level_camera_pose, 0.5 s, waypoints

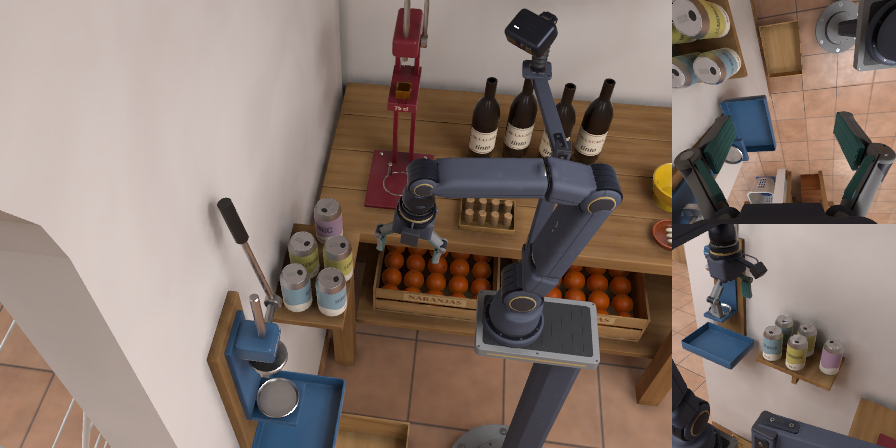R 95 1095 806, -6 100 6, 96 8 -26, 95. Camera 1374, -3 78 63, 100 4 0
R524774452494600506596508474095

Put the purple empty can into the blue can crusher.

R516792478470595500571522434086
